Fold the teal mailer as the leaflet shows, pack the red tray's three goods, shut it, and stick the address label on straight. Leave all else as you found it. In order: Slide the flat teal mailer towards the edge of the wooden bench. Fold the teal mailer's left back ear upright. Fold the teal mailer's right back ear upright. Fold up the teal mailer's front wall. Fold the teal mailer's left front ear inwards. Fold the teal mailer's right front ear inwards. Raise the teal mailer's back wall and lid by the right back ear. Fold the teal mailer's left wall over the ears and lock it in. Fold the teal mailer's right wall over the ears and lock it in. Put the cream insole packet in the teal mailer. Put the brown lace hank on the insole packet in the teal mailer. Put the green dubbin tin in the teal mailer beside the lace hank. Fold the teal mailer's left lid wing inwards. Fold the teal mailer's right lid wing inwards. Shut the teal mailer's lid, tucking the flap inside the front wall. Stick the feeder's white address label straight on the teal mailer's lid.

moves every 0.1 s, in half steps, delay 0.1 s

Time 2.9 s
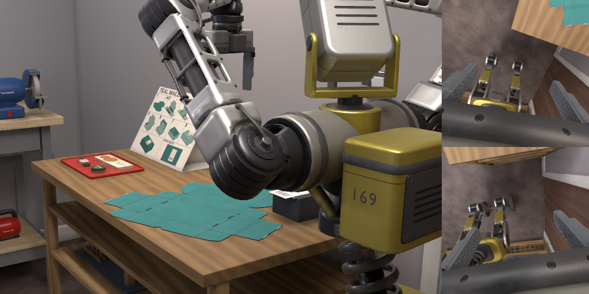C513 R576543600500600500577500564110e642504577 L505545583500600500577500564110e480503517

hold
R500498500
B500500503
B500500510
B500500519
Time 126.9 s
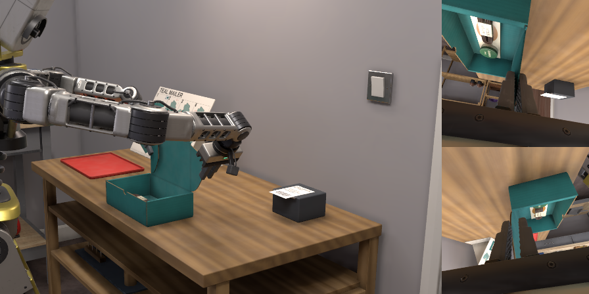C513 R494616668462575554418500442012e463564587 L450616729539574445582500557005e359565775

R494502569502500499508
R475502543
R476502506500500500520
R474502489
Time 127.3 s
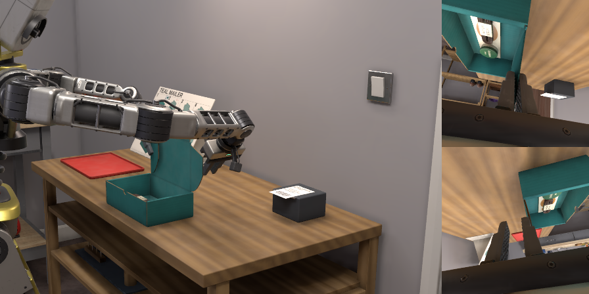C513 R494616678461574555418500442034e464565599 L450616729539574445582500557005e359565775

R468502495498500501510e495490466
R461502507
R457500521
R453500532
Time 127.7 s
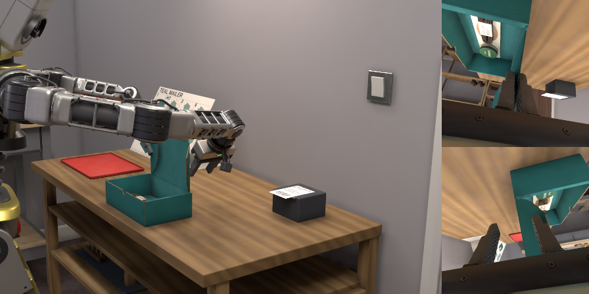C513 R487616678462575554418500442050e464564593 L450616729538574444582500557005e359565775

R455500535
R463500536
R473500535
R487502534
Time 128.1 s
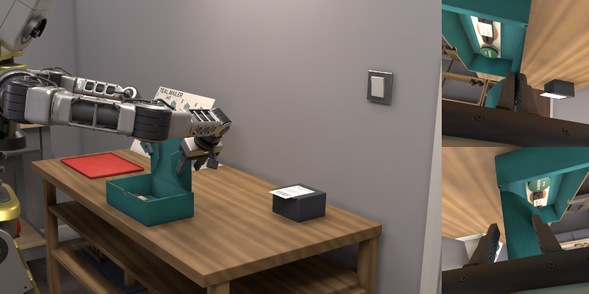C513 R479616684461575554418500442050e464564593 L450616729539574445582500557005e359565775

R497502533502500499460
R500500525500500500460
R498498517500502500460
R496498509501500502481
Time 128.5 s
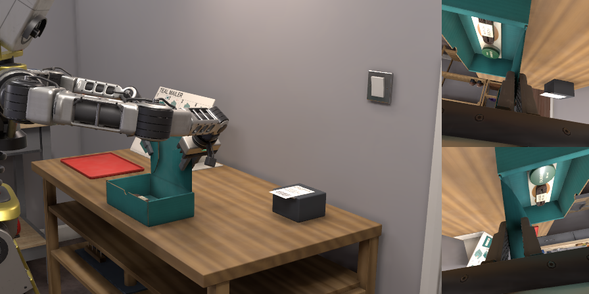C513 R477616690461575554418500442011e464564598 L450616729539574444582500557005e359565775

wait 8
R497500504
hold
hold
R501500502500500500500
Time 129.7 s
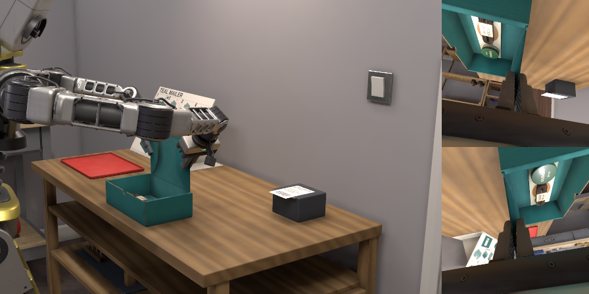C513 R477616690461575554419500442006e464564599 L450616729538574444583500556005e359565775

hold
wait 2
R501500502500500500500
hold
hold
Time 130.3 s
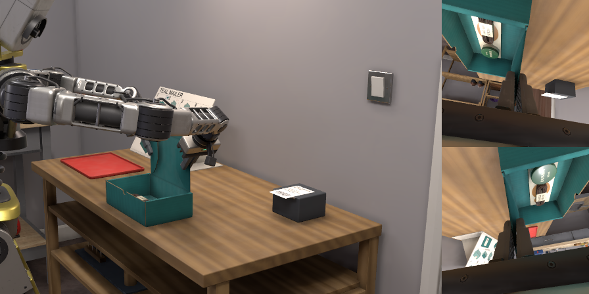C513 R477616690460575554419499441006e464564599 L450616729538574444582500557005e359565775

R500500500
hold
R500500500500500500539
hold
hold
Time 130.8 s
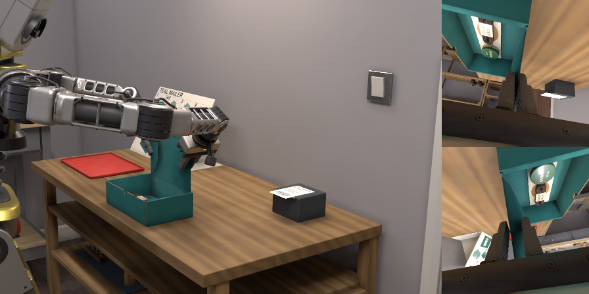C513 R477615691460575553419499441020e464564599 L450616729539574444582500557005e359565775

hold
R511488487502504499500
R529464464
R543442454
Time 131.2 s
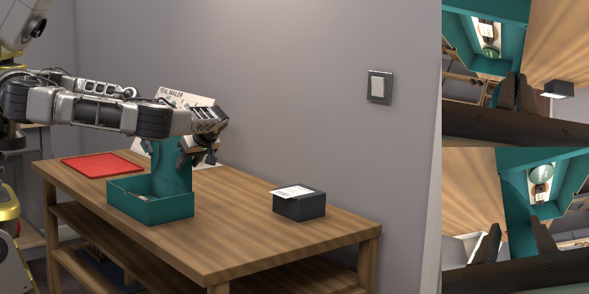C513 R478614688461574555418500442045e464564598 L450616729539574445582500557005e359565775

R549432465501500502500
R553428492502500504500
R553428522505500504500
R537432548505500504500
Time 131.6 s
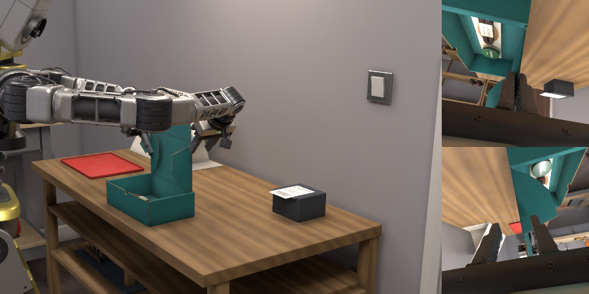C513 R489599683461573556418500442045e464558596 L450616729539574445582500557005e359565775

R513442563504500503500
R487454573
R462468577
R447476578500500500500
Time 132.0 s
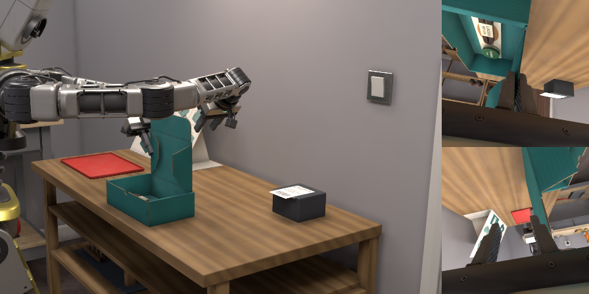C513 R491588695459571558418500442045e465554610 L450616729539574445582500557005e359565775

R441480577
R439484573e492484532
R434490572
R437494547
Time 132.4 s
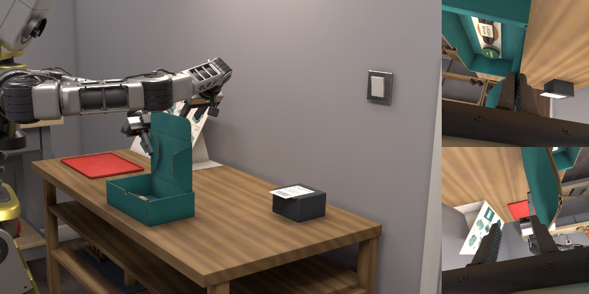C513 R477583713459571557418500442045e463551619 L450616729539574445582500557005e359565775

R446496506
R457502475
R461512469
R463526472
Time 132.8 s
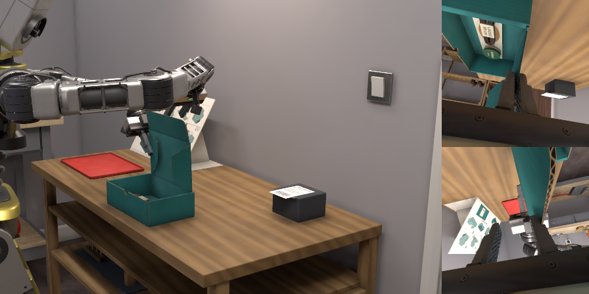C513 R466582714460571558418501443044e464549616 L450616729539574445583499556005e359565775

R466540475 L503512505
R474554482
R485562490
R496560497
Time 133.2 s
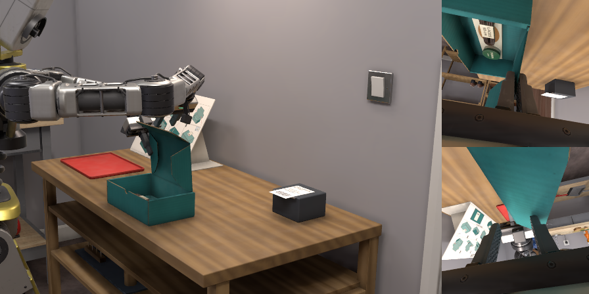C513 R459589710459571558418500442045e465552608 L450616729539574445582499557005e359565775

R504550503
R510542506
R513538507
R509532504499500498487
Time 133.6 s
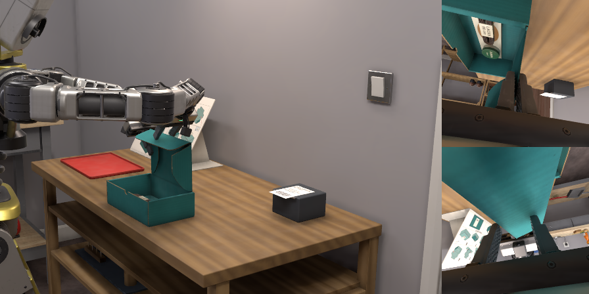C513 R460598710459570558418499442045e465557608 L450616729539574445582499557005e359565775

R499526498e500502496
R494520494
hold
hold
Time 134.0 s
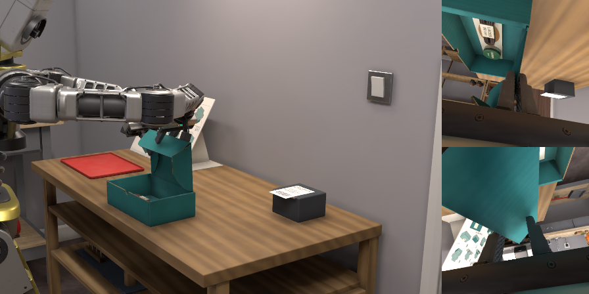C513 R459600710459570558418500442033e465558608 L450616729539574445582499557005e359566775

hold
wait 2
R490516490503500494500 L496510500507498492500
R478518480507500487500 L488506495515498481500
R469520476509498484500 L482506492520498473500
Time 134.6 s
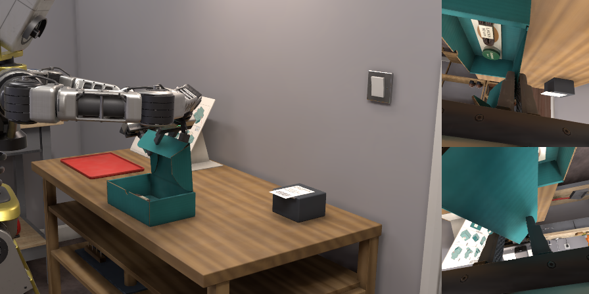C513 R458601709462570560418505443033e465558606 L449616728543574447582493557005e357565775

R469520476511498483500 L482504492522498473500
R468522474510500481500 L482506492522498470500
R468524474510500481500 L482508492522498470500
R469526476511500483500 L480508493522498470500
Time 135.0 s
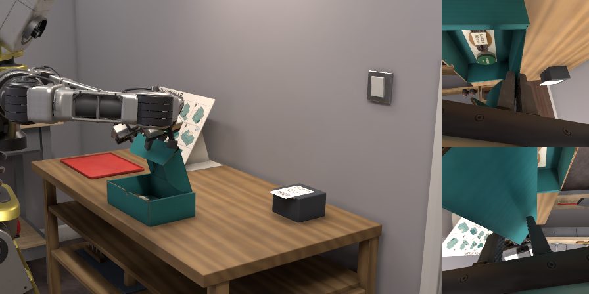C513 R451604704471569567420521444033e465557597 L445617726559570460577467554005e349564776

R470528478509500484500 L482510492520500469500
R472530477508500482500 L484512491520500469500
R474532477510498481500 L484512491521500471500
R477530478509498484500 L485512490517500473500
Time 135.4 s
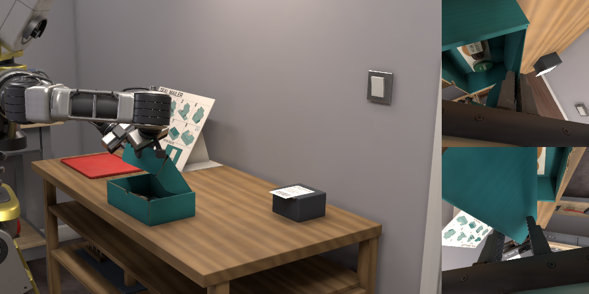C513 R445608700480566573424536447033e464556591 L441620723574561470567442547005e342568776

R482528483507500487500 L489510492515500476500
R490518490503500494500e498506492 L494506497509500486500
R497510495501500497500e499502498
Re500498500 L501498502
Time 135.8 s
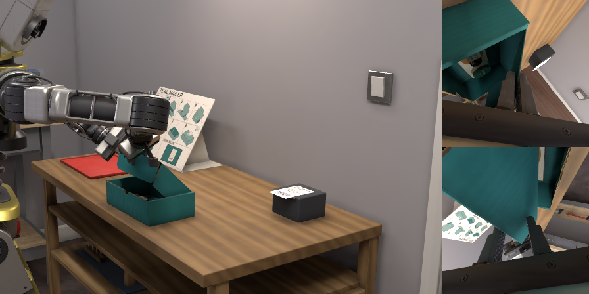C513 R442612697485563576427545449033e463558587 L439621722581553476558430541005e337574775

hold
hold
L500500500500500500500
hold
hold
hold
L500500500
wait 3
L500500500500500500535
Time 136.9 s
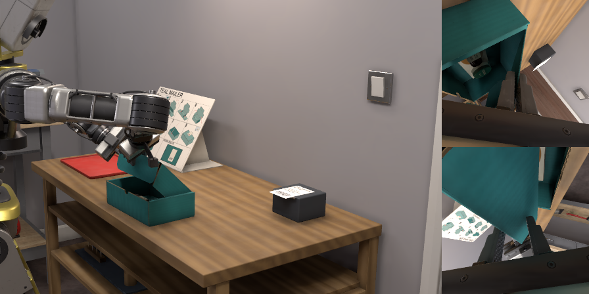C513 R442612697485563577427545449033e463558587 L439622722581553475558430540005e337574775

hold
hold
R502504499
hold
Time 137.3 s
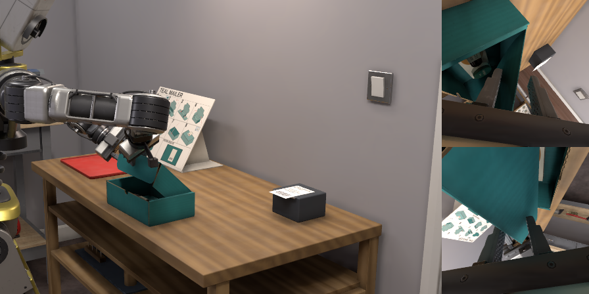C513 R441612697485563576427545449033e463558587 L439621722581553476559430540040e337574775

L484496525499500498500
L458488561e429464499
R495514496502500495500 L451488569498496508500e430450501
R487528489509500486500 L463496549493494522500e465454503
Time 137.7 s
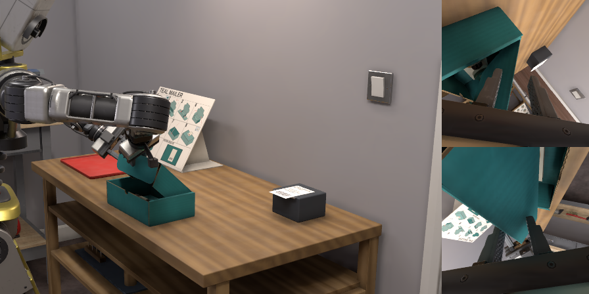C513 R441612697485563576427545449033e463558587 L433620730581553476558430541040e330571775

R481538485513500482500 L476500531492494532500e490468503
R481542485514500479500 L477500524491494534500
R484542488514500479500 L473500521489494535500
R485542490513500482511 L474500523489494535500
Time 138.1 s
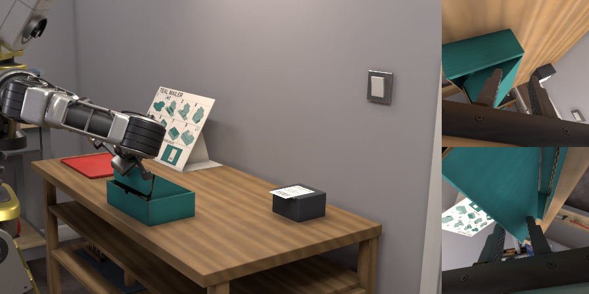C513 R437620694493557582435559453033e460570582 L428619737569568476570447548040e325563775

R488532490504502495500 L474498523491494534500
R488520490490500515516 L474498523490494532500
R488514490480500527500 L474498523490494532500
R486512491478500530500 L476498522491494534500
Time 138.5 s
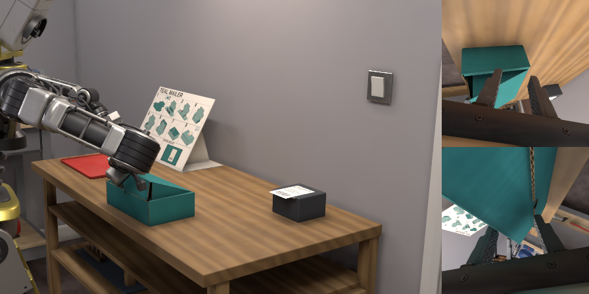C513 R435625692492558581434558453055e457578579 L422619742551581473578469554040e325561775

R485518490479500529500 L482498517494496526500
R485526490480500527500
R488530490487500518500 L498500501
R492530493495500507500 L500500500500500500500
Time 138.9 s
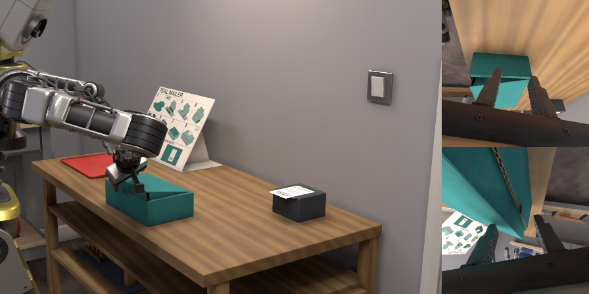C513 R432630690480566573424536446054e461570584 L419619745540587470580483557040e327560776

R495528496
R497524499
R498516501
R500508500
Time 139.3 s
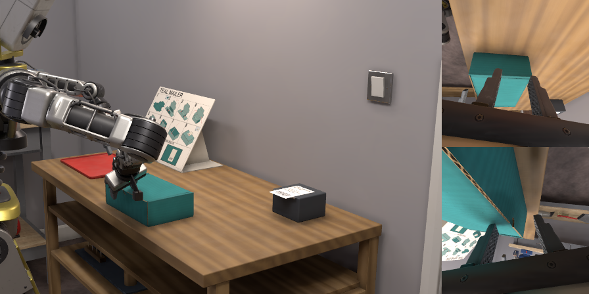C513 R431635689479566572423535446054e460572585 L419619745539587470580483557040e327560776

hold
hold
R502498499498500501486 L505502497
R511464499497502499500 L524506485498498505500
R524434498495504496500 L544514472496498514500
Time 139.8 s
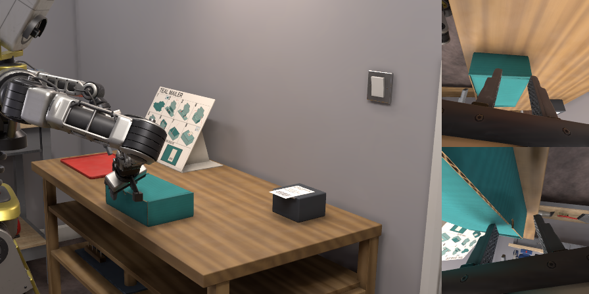C513 R431635690479566572423535446043e460572585 L419619744540587470580483557040e327560776

R557440497496508488500e507446487 L555516466495498516500
R590474490494512480500e504456486 L555516466495496516460e586514499
R607494488494514476500e500470487 L555516466494496514500e586508495
R610498489496514475500e499480489 L550514466496498514512e577510491
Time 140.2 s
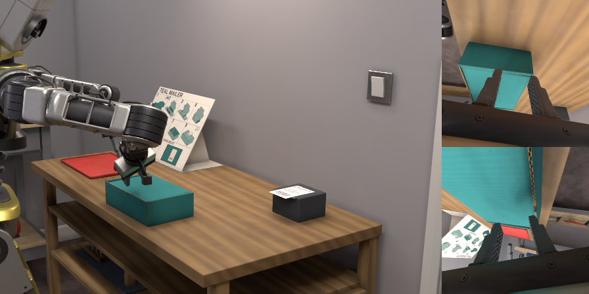C513 R442625688489570571423539449040e461563582 L429622738531590468581493559029e344564777

R612500488494514476500 L532510479498498508500
R612502488494514476500
R610500489493514474500 L500500500500500500500
R610500489493514474500
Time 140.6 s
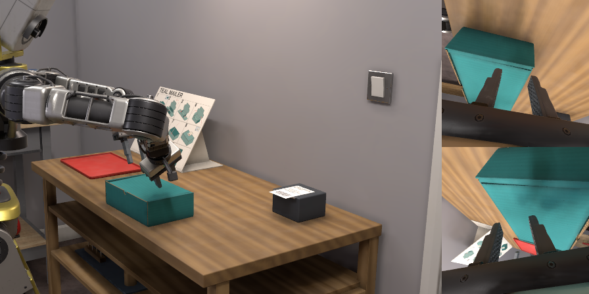C513 R466625686508573568427551455040e461559581 L436624733525591466580500560041e355566775

R610498489494516476500 L500500500
R609498487496516475500e504494512
R609498487496514475500e505500518
R609498487494514476500e504504516
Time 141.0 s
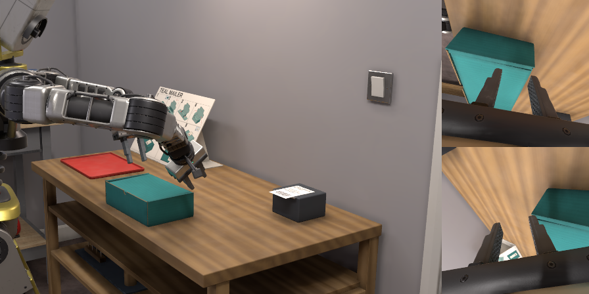C513 R490625683529572563432562460040e462559583 L436624733525591466580500560041e355566775

R609500487494514476500e505508522
R609498487493514474500e506512528
R609498487494516476500e505512531
R608496485494516476500e505514536
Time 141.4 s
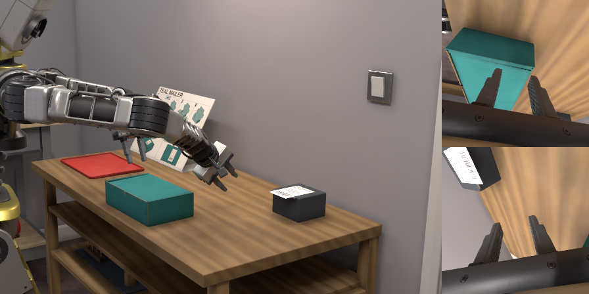C513 R513624681548568556440572463040e463560587 L436624733525591466580500560041e355566775

R606496486496514475500e505518538
R600496487494514476500
R563498491496510484500
hold
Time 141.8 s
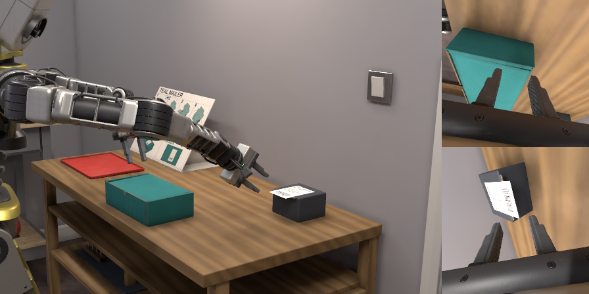C513 R536623677564560547450580466040e464563596 L436624733525591466580500560041e355566775

R500500500
hold
R504504503
R520518512
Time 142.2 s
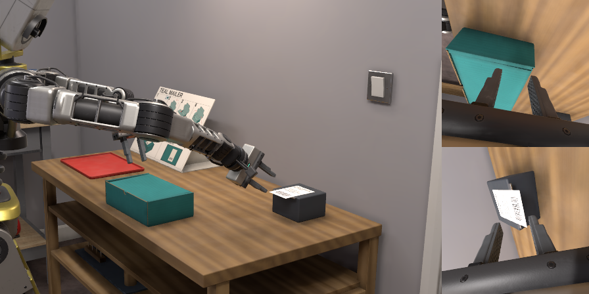C513 R538623677567559545452581467040e464564597 L436624733525591466580500560041e355566775

R535532522
R537534526
R529528521500498500500
R521518514
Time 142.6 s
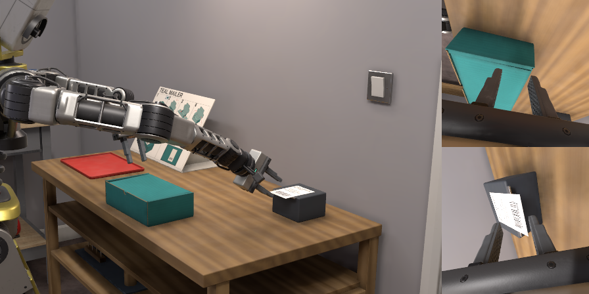C513 R544629681567559545451581467040e464567607 L436624733525591466580500560041e355566775

R516510509
hold
R504502503
hold
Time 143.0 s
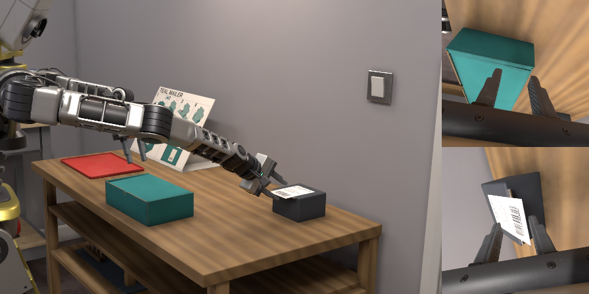C513 R548631683566559546452581466040e463569614 L436624733525591466580500560041e355566775

R500502500500500500460
hold
hold
hold
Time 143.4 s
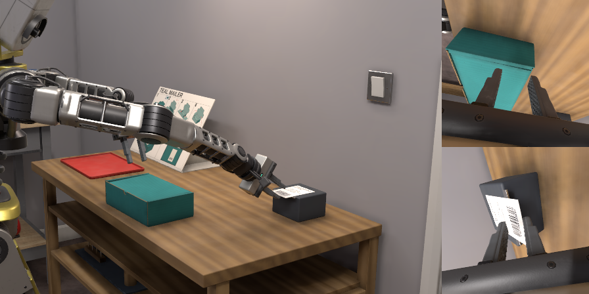C513 R547633683566560546451580466009e463569614 L436624733525591466580500560041e355566775

R500512500
hold
hold
hold
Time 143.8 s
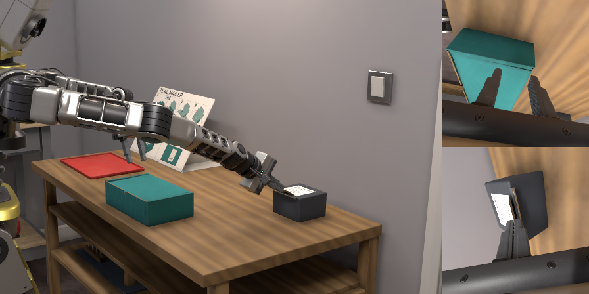C513 R548629683567557547453582467000e463568613 L436624733525591466580500560041e355566775

R498490501 L500500500500500500460
R496460497 L497500499
R484420491 L495500498500498500500
R464404483e509428432
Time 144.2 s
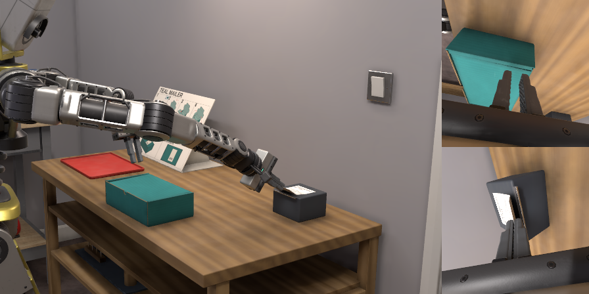C513 R548626683567558546452581467000e464566611 L436624733525591466580500560000e354566775

R442414488499500503500 L499500498
R417442497496500505500
R399468506496500505500
R389486514497498506500
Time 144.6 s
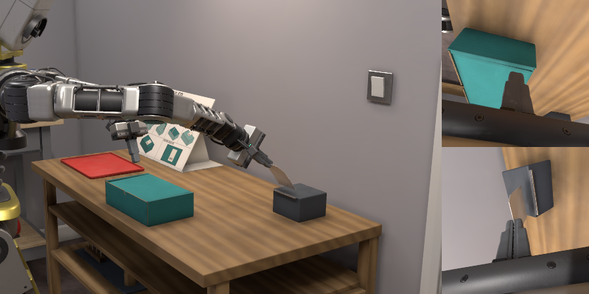C513 R536609681566560545451580465000e465553597 L436624733525591466580500560000e354566775

R388498519497498506500
R388500519497498506500e499492494
R387502517497498506500e500490504
R387500517495498507500
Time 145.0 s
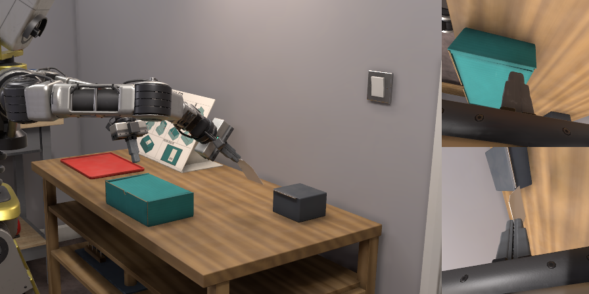C513 R515607684563563545448577463000e464551592 L436624733525591466580500560000e354566775

R386502520495498507500
R386500520497498506500
R388500519497498506500e503494535
R387500517494500506500e502492551
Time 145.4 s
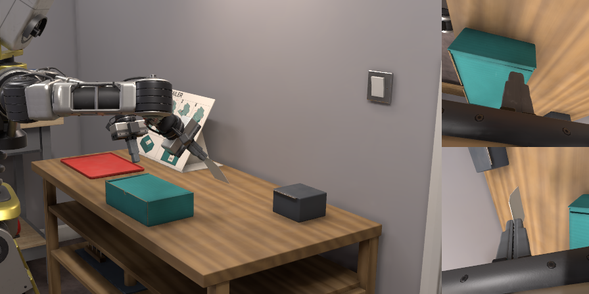C513 R488608688559568543445573460000e464550595 L436624733525591466580500560000e354566775

R387502517494500506500e502494555
R388502519497498506500
R388502519497498506500
R396500517495498507500
